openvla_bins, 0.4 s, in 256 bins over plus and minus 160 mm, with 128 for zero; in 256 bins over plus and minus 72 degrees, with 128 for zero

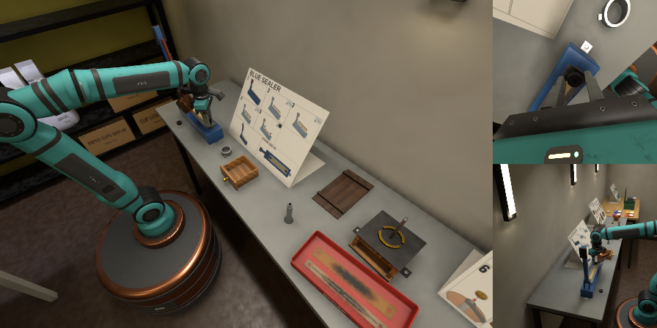R -164 -188 1025, 9 67 74, -12 74 -66, 36. Base. Camera 710, -9 -67 -74

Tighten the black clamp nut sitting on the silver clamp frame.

128 128 128 128 130 130 84 128 128 128
